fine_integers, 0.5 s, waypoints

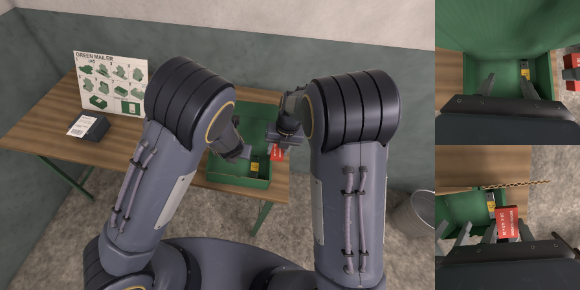R 498 -120 955, 0 0 -100, 0 -100 0, 44. L 492 18 922, 47 -11 -87, -12 -99 6, 57. Base. Head 10 54. Camera 45 12 1581, 58 10 -81, 17 -98 0
49837,-12007,95548,31370,64,-42,4366,49156,1811,92222,29495,-1579,7577,5673,0,0,0,1750,9437

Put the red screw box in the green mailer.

49644,-983,92385,31413,84,-24,3843,50009,14114,92616,29462,-9053,6251,5673,-3,10,0,1745,9435
